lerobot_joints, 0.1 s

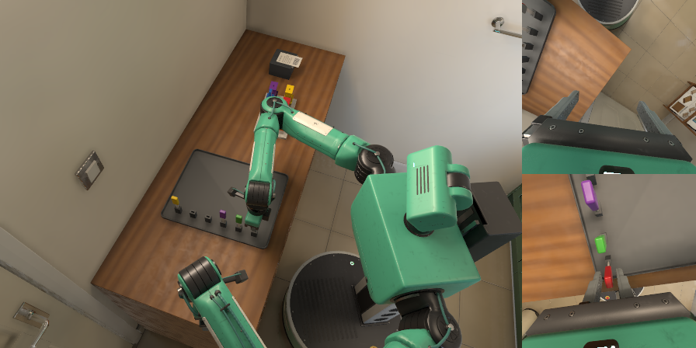R joints 82 47 -80 126 -92 97 102, 455 -174 923, 0 0 -100, -40 -92 0, 27. L joints 109 29 -92 87 106 -98 60, 618 118 1092, 0 0 -100, 0 100 0, 110. Torso joints 569. Base. Camera 558 349 2052, -11 -54 -84, -99 11 6
{"right_j1.pos": 81.7, "right_j2.pos": 46.9, "right_j3.pos": -79.8, "right_j4.pos": 125.7, "right_j5.pos": -92.4, "right_j6.pos": 96.8, "right_j7.pos": 101.8, "right_grip.pos": 25, "left_j1.pos": 108.9, "left_j2.pos": 28.6, "left_j3.pos": -91.7, "left_j4.pos": 87.4, "left_j5.pos": 106.2, "left_j6.pos": -98.0, "left_j7.pos": 59.7, "left_grip.pos": 100, "t1.pos": 569.1, "forward.pos": 0.0, "left.pos": 0.0, "turn_left.pos": 0.0}

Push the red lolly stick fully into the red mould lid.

{"right_j1.pos": 81.3, "right_j2.pos": 46.8, "right_j3.pos": -80.1, "right_j4.pos": 125.7, "right_j5.pos": -93.1, "right_j6.pos": 96.4, "right_j7.pos": 101.8, "right_grip.pos": 25, "left_j1.pos": 108.9, "left_j2.pos": 28.6, "left_j3.pos": -91.7, "left_j4.pos": 87.4, "left_j5.pos": 106.2, "left_j6.pos": -98.0, "left_j7.pos": 59.7, "left_grip.pos": 100, "t1.pos": 569.2, "forward.pos": 0.0, "left.pos": 0.0, "turn_left.pos": 0.0}
